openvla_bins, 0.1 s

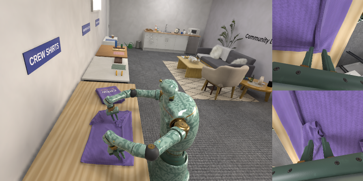R -193 269 1466, 23 85 47, -97 24 5, 24. L -104 477 1110, 33 82 46, 94 -33 -9, 24. Base. Camera 1781, 9 -88 -46

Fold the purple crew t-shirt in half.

123 122 126 127 128 132 65 123 123 125 128 125 134 63 128 128 128
